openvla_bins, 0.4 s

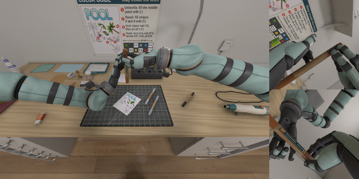R -33 -122 324, -69 -50 52, -73 47 -50, 10, tips 12 25 105, 21 47 105, 6 47 105. L -15 -93 364, 90 -32 -31, 5 76 -65, 0, tips 54 -80 67, 19 -57 83, 4 -58 87. Base. Head 0 23. Camera 430, 0 -72 -69

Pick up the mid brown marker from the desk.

128 128 128 128 128 128 0 128 128 128 128 128 128 128 128 128 143 134 122 126 128 129 0 128 128 128 128 128 128 128 128 128 128 128 128 128 128
